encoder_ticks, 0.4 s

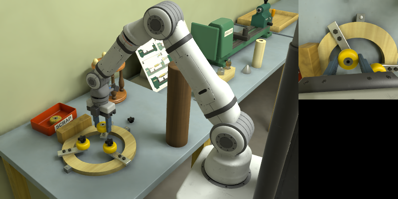R joints 2 33 107 0 40 -86, 576 -17 70, 0 0 -100, -100 9 0, 51. Torso joints 582. Base. Camera -84 821 837, 40 -75 -52, -88 -47 0
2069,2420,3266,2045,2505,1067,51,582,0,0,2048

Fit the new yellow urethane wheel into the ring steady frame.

2069,2425,3268,2045,2498,1067,42,582,0,0,2048
